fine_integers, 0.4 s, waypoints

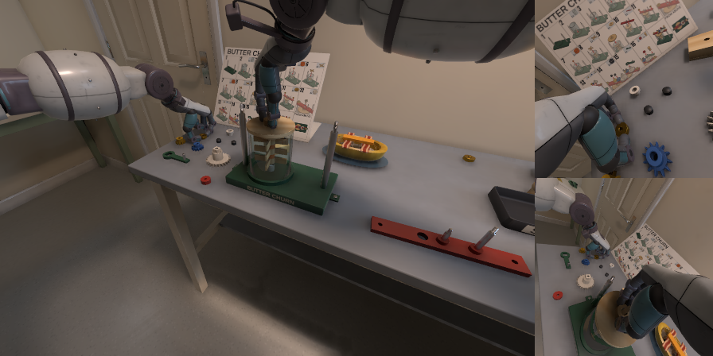R 693 251 185, 0 0 -100, 77 64 0, 23, tips 22 35 153, 34 76 155, 9 80 154. L 805 587 -1, 0 0 -100, -100 8 0, 12, tips 26 -35 133, 26 -78 135, 9 -56 78. Base. Camera 261 39 372, 71 36 -61, 45 -89 0
69256,25142,18482,13364,28415,-35,2313,2174,3460,15308,3441,7612,15487,919,8014,15433,80484,58702,-100,-21245,23132,38,1155,2561,-3519,13306,2625,-7815,13474,879,-5614,7820,0,0,0

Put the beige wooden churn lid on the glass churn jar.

69319,25156,17464,13363,28416,-37,844,2283,4821,14921,3282,6877,15272,917,7402,15222,80486,58734,-153,-21246,23135,52,0,2570,-4133,13087,2719,-7178,13249,881,-5550,7876,6,-15,-1
